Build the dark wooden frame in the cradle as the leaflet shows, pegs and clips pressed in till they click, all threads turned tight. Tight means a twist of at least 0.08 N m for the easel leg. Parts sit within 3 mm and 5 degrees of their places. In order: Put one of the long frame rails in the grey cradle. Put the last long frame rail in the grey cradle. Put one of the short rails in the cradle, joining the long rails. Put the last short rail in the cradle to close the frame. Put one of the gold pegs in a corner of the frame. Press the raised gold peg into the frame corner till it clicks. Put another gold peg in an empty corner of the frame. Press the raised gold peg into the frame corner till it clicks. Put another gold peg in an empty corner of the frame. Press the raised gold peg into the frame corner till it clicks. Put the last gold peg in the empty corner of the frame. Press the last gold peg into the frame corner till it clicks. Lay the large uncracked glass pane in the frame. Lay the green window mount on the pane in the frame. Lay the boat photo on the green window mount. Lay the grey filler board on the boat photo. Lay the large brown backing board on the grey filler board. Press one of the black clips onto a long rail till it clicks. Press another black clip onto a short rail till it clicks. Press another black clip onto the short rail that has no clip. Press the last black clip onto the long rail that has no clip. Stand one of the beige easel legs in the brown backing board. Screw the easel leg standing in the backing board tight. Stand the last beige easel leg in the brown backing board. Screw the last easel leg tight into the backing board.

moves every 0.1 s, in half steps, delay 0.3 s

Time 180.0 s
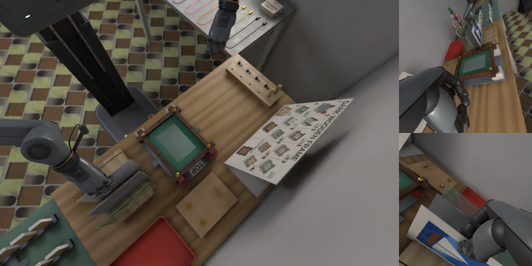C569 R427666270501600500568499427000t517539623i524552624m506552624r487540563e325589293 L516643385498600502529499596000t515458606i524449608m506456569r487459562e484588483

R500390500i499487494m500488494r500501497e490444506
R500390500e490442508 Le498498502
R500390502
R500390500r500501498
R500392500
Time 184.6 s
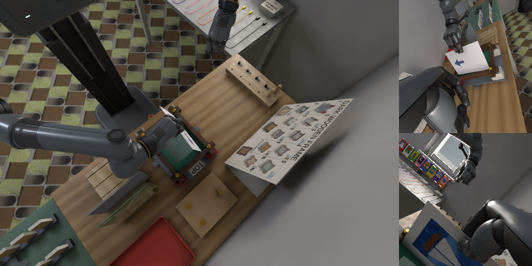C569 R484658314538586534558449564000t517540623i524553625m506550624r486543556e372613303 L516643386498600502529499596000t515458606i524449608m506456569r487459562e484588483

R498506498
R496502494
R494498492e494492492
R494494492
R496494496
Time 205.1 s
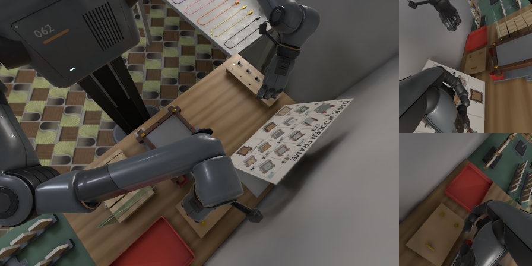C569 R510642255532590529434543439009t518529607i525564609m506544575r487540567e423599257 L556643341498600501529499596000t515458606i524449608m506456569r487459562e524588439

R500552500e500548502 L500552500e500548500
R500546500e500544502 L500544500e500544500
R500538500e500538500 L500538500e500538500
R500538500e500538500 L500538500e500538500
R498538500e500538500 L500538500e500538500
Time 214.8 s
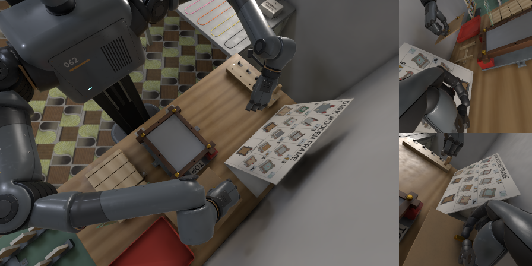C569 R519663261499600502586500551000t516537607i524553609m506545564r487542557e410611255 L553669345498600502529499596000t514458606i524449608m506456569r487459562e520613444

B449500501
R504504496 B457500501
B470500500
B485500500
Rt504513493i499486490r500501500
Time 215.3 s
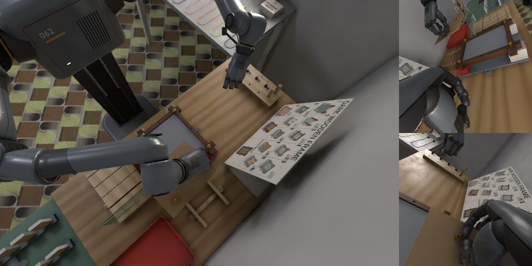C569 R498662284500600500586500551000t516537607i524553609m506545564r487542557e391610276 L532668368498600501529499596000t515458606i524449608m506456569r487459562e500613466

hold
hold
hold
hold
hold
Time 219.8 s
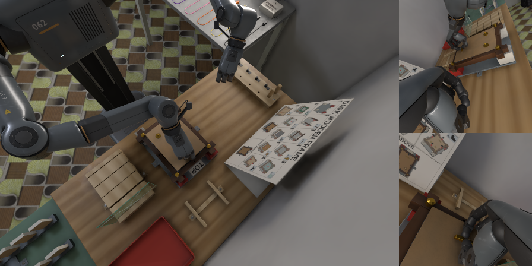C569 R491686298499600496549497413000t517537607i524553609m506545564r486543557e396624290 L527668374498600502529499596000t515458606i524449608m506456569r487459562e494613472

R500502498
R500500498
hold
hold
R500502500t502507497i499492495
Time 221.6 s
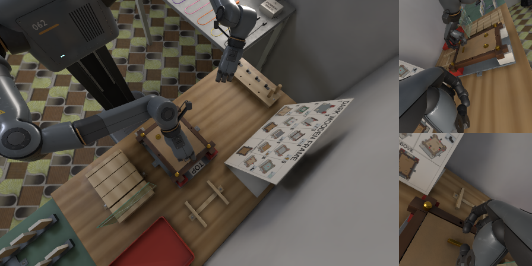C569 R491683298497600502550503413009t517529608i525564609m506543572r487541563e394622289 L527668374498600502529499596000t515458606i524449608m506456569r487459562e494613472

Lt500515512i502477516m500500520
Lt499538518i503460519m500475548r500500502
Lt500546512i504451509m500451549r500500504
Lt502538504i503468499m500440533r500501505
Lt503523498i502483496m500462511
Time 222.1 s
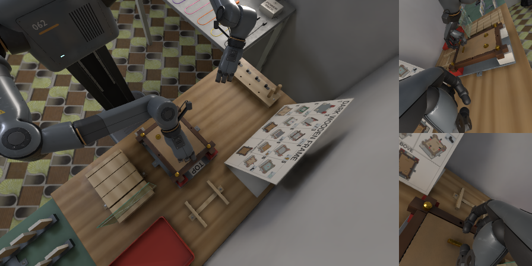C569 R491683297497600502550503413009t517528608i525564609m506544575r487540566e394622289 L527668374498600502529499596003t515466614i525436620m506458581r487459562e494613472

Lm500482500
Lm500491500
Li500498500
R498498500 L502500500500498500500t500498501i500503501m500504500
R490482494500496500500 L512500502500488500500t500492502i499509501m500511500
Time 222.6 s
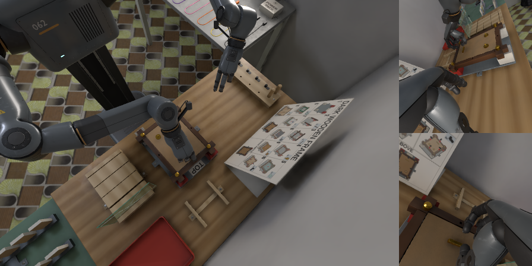C569 R491683298497600502550503413009t517528608i525564609m506544575r487540566e394622289 L527668374498600502529499596096t516512622i529395624m506399625r487460567e494613472

R478466486498488500500 L524502506500474500500t500489502i499514501
R456454474498474500500 L536504510500458500500t500487501i499512500m500511500
R434450464500464500500 L546506512500448498500i499511500m500511500
R424446456500458498500e390454458 L550506512500444498500t500494500i499511500m500512500
R424444456500458498500 L552504512500442498500i499512500m500512500
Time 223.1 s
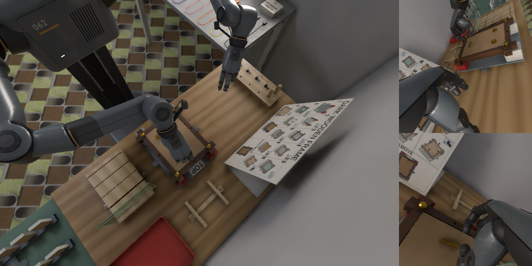C569 R488678295497600501555502417009t517528608i525564609m506544575r487540566e391620287 L531669375497600501515499599084t517505624i528406625m506404625r487460567e494612473

R424444456500458500500 L554506512500442498500t500497498i499511500m500512500
R426446456500456500500 L554508512500442498500t500492500i500505500m500505500
R424446456502456500500 L554508512500440498500t500489500i500504500m500504500
R424446456502458498500 L552506512500442498500t500489500
R424444454500458498500 L552508512500442498500t500496500i500501500m500501500
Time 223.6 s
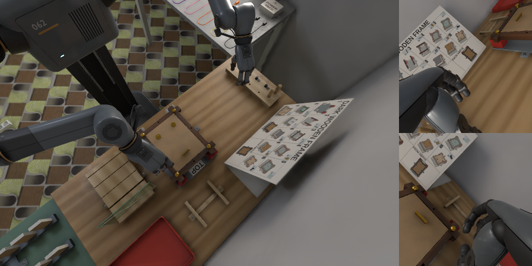C569 R468663284498600499583501444009t517528608i525564609m506544575r487540566e363608277 L545671378498600501462498593056t517495624i526423625m506423625r487460567e492605475

R426446454500458500500 L552508510500442498500t500493499i500506499m500506498r500499499
R426444454502458500500 L554508510500442500500t500499500i500501500m500501500r500499500
R426444452502458500500 L554510510500440500500t500495500i500502500m500502500
R424446452502456500500 L552510510502440498500t500498500i500497500m500498501
R426454456502458500500 L552508510502442498500
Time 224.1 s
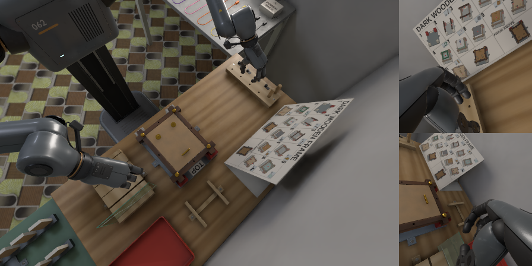C569 R447648271500600498598500482009t517528608i525564609m506544575r487540566e336594281 L560672381498600500419499559040t517483624i526427624m506427624r487460566e494610473

R440478464502464500500 L552506510502442498500
R458506474502474500500e492494506 L552508510502442498500
R478526484502486502500 L552510508502442500500
R492532494 L550516508502444500500
R500522500 L540532506502456498500
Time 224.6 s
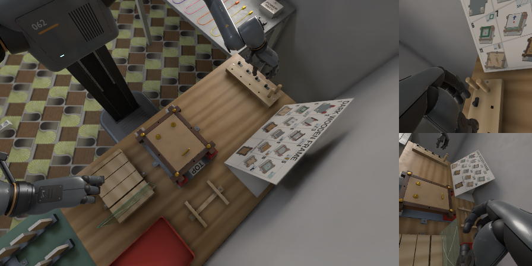C569 R429638260502600499598499519009t517528608i525564609m506544575r487540566e324587288 L575674385499600500400499507038t517481624i526425624m506426625r487459567e498623463

R500506502500500500500 L528548506502468498500e508524456
L514550504500482500500
L504538502
R500500500 L500522500
hold
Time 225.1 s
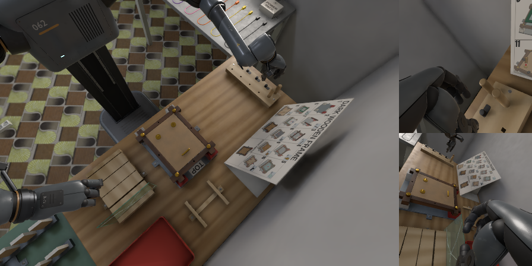C569 R427643259501600499597499522009t517528608i525564609m506544575r487540566e323588288 L586683387499600501406499466039t517481624i526425624m506426625r487459567e503632448

hold
hold
L502512500500498498500t500497500i500502500m500503500
L504526500t500495500i500504500m500506500
L504532498500498498500i500504500
L504530498t500496500i500504500m500506500
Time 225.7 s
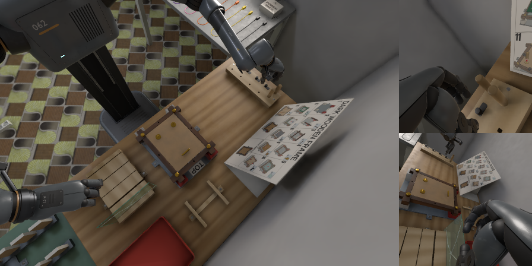C569 R427643259501600499597499522009t517528608i525564609m506544575r487540566e323588288 L586687387499600500406499465039t517481624i526425624m506426625r487459567e503634446

L502522498t500496500i500504500m500506500
L500514500t500496500i500504500m500506500
L500508500t500496500i500504500m500506500
L500506500t500496500i500504500m500506500
Lt500496500i500504500m500506500
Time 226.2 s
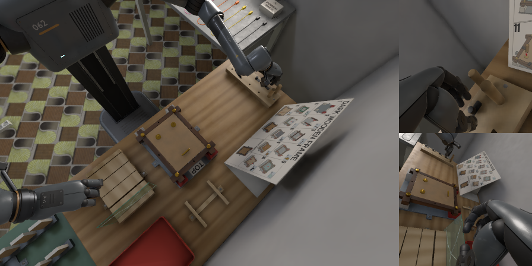C569 R427643259501600499597499522009t517528608i525564609m506544575r487540566e323588288 L587694387500600500407500463026t517475624i526430624m506434625r487459567e502637443

Lt500496500i500504500m500506499
Lt500496500i500504500m500506499
Lt500496500i500504500m500506500
Lt500495500i500504500
Lt500495500i500505500
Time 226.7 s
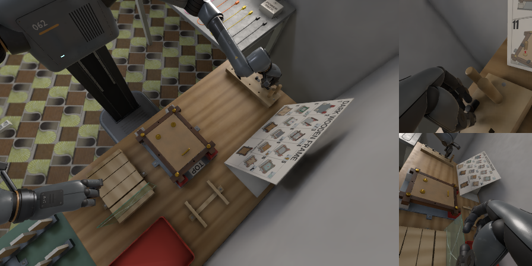C569 R427643259501600499597499522009t517528608i525564609m506544575r487540566e323588288 L587696386500600500407500463013t517469624i525437624m506443625r487459567e502637443

Lt499500500i500503500
Lt500494498i500503499m500504498r500500499
Lt501487495i500506497m500507496r500500497
Lt503481493i499508497m500508495
Li499509497r500500497
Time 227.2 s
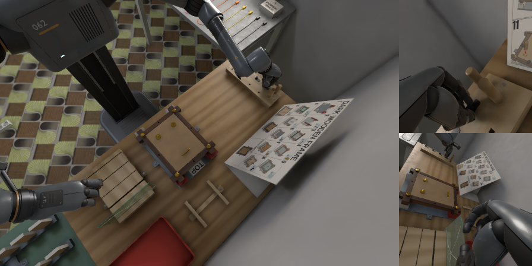C569 R427643259501600499597499522009t517528608i525564609m506544575r487540566e323588288 L587696387500600500407500463004t517465624i525441625m506448625r487459567e502637443

Li499510497m500505498r500500497
Lt503486495i499511496r500500497
Li499512496r500500497
Lr500500497
L500496500t502490497i499509497m500502499
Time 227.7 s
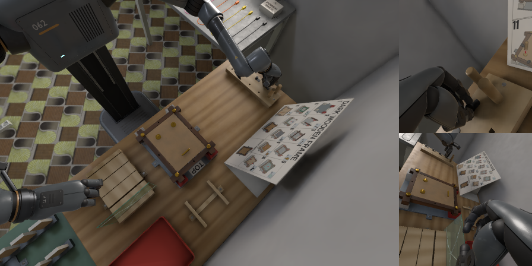C569 R427643259501600499597499522009t517528608i525564609m506544575r487540566e323588288 L587696387500600500407500463000t517461622i525440625m506454622r487459563e502637443

L500476500r500499497
L498450500t502490497
L492424494500504500500e510468516
L480414486500510502500r500499499
L454432468500522502500t502489497i499510497
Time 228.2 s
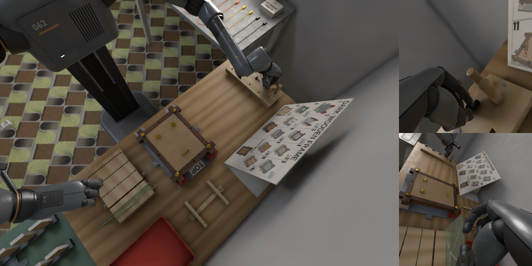C569 R427643259501600499597499522009t517528608i525564609m506544575r487540566e323588288 L587694387500600500407500463000t517462623i525440625m506455622r487459559e502637444

L428464452500536502500t503488496m500503499
L414488444500544500500t503486495i499511496m500503498
L412498440500546500500t503484494i499512495m500504497e492494526
L410500438500546502500e494494518
L410500440500544502500i499512496m500504498e496498512
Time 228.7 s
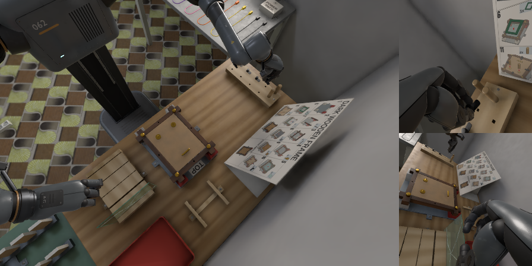C569 R427643259501600499597499522009t517528608i525564609m506544575r487540566e323588288 L577676380500600500402500479000t517462623i525440625m506455623r486457557e502630450

L410502440500544500500e496502508
L412502438500546500500e498504502
L412500440500546502500
L410500438500546502500
L412500440500544502500t503486495
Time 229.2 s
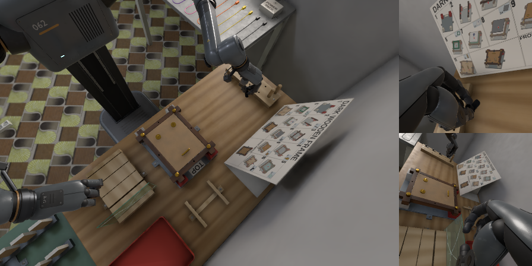C569 R427643259501600499597499522009t517528608i525564609m506544575r487540566e323588288 L553676363501600501402500522000t517462623i525440625m506455622r486457557e501630455

L410500440498546502500t503488496i499511496m500503499
L410500440498546500500t503490497i499510496m500502499
L410500438500544500500e508510468
L412500440500544502500i499510497
L414500440500544502500t502488496i499510497
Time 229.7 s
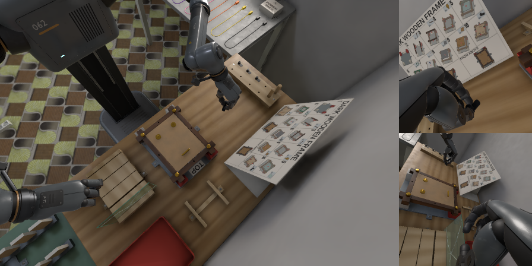C569 R427643259501600499597499522009t517528608i525564609m506544575r487540566e323588288 L529676347500600501421500561000t517462623i525440625m506455622r486457557e501633452

L418500446500542500500t502489496
L430502454500536500500t502491497i499509497m500501499
L452510468500524502500t502489497i499510497
L474516482498512502500
L490512494498506500500m500502499
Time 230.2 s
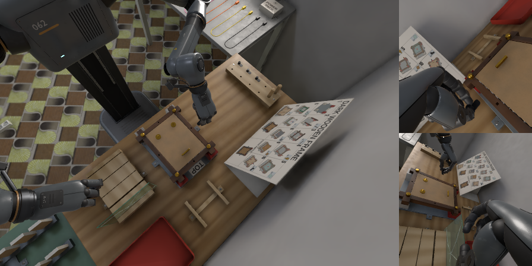C569 R427643259501600499597499522009t517528608i525564609m506544575r487540566e323588288 L505676330501600501452500588000t517463623i525440625m506455622r486457557e503636441

L498504500500502500500
hold
hold
L500500500
L498504504496496500500
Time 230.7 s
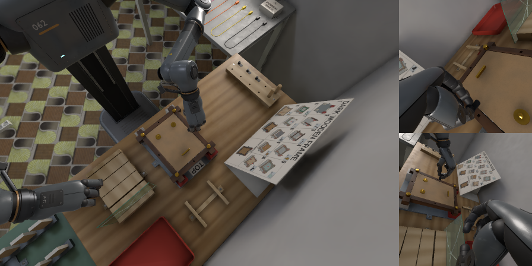C569 R427643259501600499597499522009t517528608i525564609m506544575r487540566e323588288 L498679325500600500464500593000t517463624i525440625m506455622r486457557e503639437

L496508508494492502500
L496508510494492502500
L496506508492492500500
L496508506494492500500
L498510504
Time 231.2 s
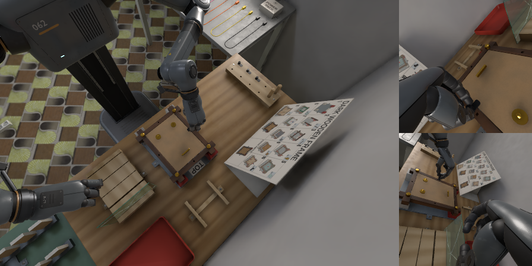C569 R427643259501600499597499522009t517528608i525564609m506544575r487540566e323588288 L498679326499600498460502592000t517463624i525440625m506455622r486457557e502640438

L500512502
L500512500
L500512500
L500508500
hold
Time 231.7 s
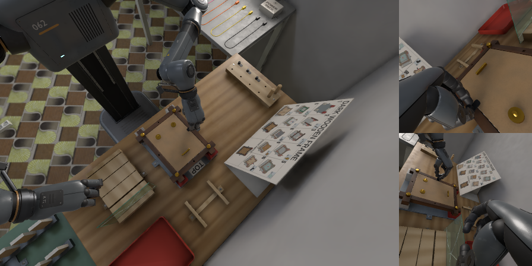C569 R427643259501600499597499522009t517528608i525564609m506544575r487540566e323588288 L497682327499600494456505590000t517463624i525440625m506455622r486457557e500642441

L500502502
hold
Lt503487495i499512495m500503498
L500502500t504476490i499517493m500508495r500500501
Lt506465481i498523489m500513491
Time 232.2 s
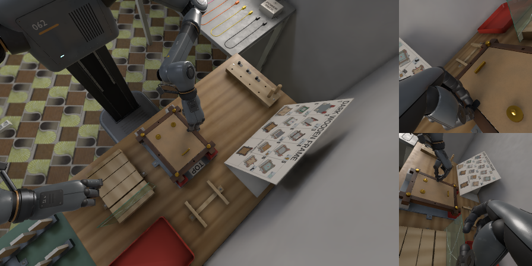C569 R427643259501600499597499522009t517528608i525564609m506544575r487540566e323588288 L497683327499600494456505590000t517463624i525440625m506455622r486457557e499642441

L500502500t507463479i498524488m500514490
Lt507465481i498524489m500512492r500500499
Lt505472487i498521491m500508495
Lt506470485i498523490m500509494
L502502500t506466482i498524488m500511492
Lt507465481i498525488m500512492
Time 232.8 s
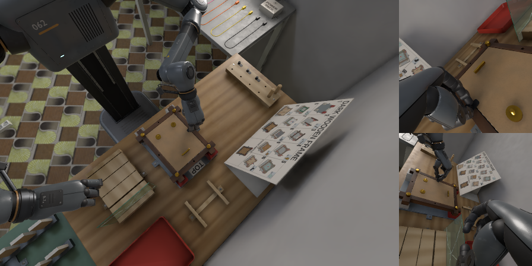C569 R427643259501600499597499522009t517528608i525564609m506544575r487540566e323588288 L497683327499600494456505590000t517460623i525441625m506458621r486457557e499643441

Lt507464481i498526488
L502502500498502500500m500512492
hold
L502506500500502500500
L502510500
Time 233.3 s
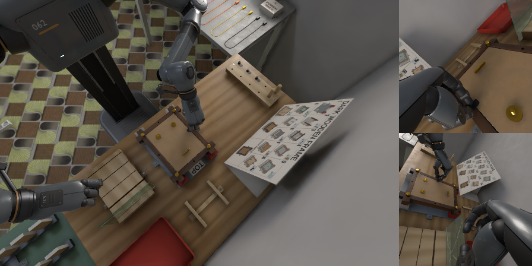C569 R427643259501600499597499522009t517528608i525564609m506544575r487540566e323588288 L497683327499600494456505590000t517461623i525441625m506459621r486457556e499643441

L502514500i498527487
L502520500
L502524500
L502528500
L504530498t506462478i498524490
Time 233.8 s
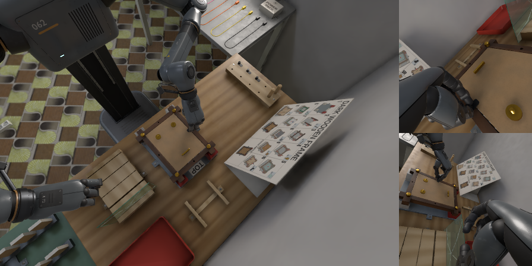C569 R426643259501600499597499522009t517528608i525564609m506544575r487540566e323588288 L497684327500600493458506590000t517460623i525440625m506460621r486457556e499643442

L504536500
L504504498502500502500
L504504498504500502500
hold
hold
